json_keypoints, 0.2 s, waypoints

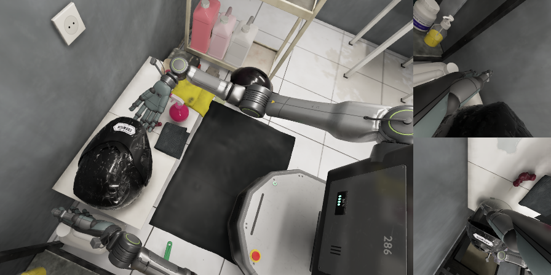R 847 -112 494, 22 90 38, 8 37 -92, 34, tips 66 124 88, 32 168 119, 5 182 121, -21 172 116, -47 146 101. L 867 212 388, 67 -74 -6, -65 -63 44, 44, tips 82 -105 103, 39 -160 125, 7 -172 132, -26 -159 130, -56 -137 110. Camera 542 159 1166, 2 -40 -92, -91 -38 14
{"right": {"points": [819.9, -219.6, 448.4, 844.4, -122.1, 519.4, 848.9, -101.9, 469.5], "thumb": [65.9, 123.5, 88.4], "index": [31.7, 168.4, 118.5], "middle": [4.8, 182.4, 121.0], "ring": [-20.6, 172.2, 116.2], "little": [-47.3, 146.4, 101.3]}, "left": {"points": [786.5, 300.9, 395.8, 846.4, 192.3, 402.1, 887.7, 232.2, 374.2], "thumb": [81.7, -104.6, 103.0], "index": [38.7, -160.3, 125.1], "middle": [6.6, -172.2, 132.3], "ring": [-25.6, -159.3, 129.7], "little": [-55.7, -136.7, 109.9]}}

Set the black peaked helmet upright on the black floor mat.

{"right": {"points": [816.3, -220.1, 448.4, 838.3, -121.8, 519.0, 842.3, -101.6, 468.8], "thumb": [66.5, 123.2, 88.4], "index": [32.2, 171.1, 115.0], "middle": [4.8, 182.5, 120.9], "ring": [-20.5, 172.3, 116.1], "little": [-47.6, 145.8, 101.7]}, "left": {"points": [769.1, 297.5, 394.7, 830.4, 189.7, 400.2, 871.1, 230.4, 372.1], "thumb": [81.3, -104.6, 102.5], "index": [38.7, -161.1, 124.9], "middle": [6.6, -172.3, 132.3], "ring": [-26.2, -162.9, 125.5], "little": [-55.7, -136.8, 109.8]}}
